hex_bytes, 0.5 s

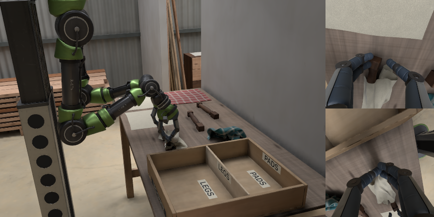R 2 572 1175, 0 100 0, -100 0 6, 0, tips 0 -5 146, 12 4 146, -12 6 147. L -31 635 1497, 0 100 -1, 97 0 26, 31, tips 0 24 146, 12 -23 146, -12 -26 148. Base. Camera 685, -2 35 94, 100 4 0

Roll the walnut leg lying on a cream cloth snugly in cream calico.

88E7C47E87FC7FB827FFF800800800800800800800800800800800800800800800C298008008008008008008008217F4800800800
